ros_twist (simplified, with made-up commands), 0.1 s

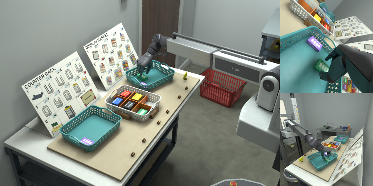R 854 -25 57, 14 0 -99, 12 99 2, 21, tips 14 20 122, 15 76 123, 6 36 87, -9 31 78, -19 32 70. Base. Camera -297 1367 1139, 54 -63 -56, -76 -65 1

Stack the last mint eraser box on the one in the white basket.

twist: {linear: {x: -0.005, y: 0.000, z: -0.051}, angular: {x: 0.00, y: 0.00, z: 0.00}}
gripper: {position: 0.021}
thumb: {thumb_x: 0.000, thumb_y: 0.000, thumb_z: 0.000}
index: {index_x: 0.000, index_y: 0.000, index_z: 0.000}
middle: {middle_x: 0.000, middle_y: 0.000, middle_z: 0.000}
ring: {ring_x: 0.000, ring_y: 0.000, ring_z: 0.000}
little: {little_x: 0.000, little_y: 0.000, little_z: 0.000}
cmd_vel: {linear: {x: 0.000, y: 0.000}, angular: {z: 0.00}}
